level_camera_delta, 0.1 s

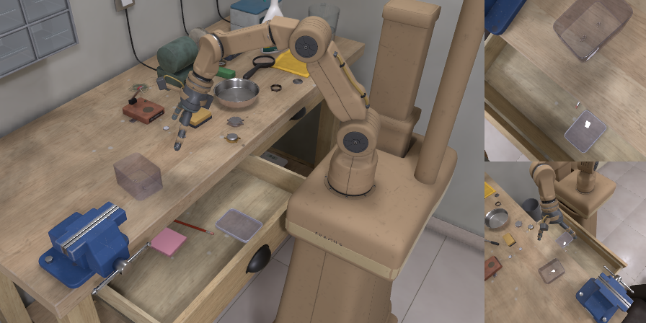R -158 667 938, -42 89 -17, -10 14 99, 106, tips 0 -75 115, 10 74 116, -10 74 116. Camera 1007, 0 63 78, 100 1 0

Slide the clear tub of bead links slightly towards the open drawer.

R485510518498485508500t500500501i500500500m500500500
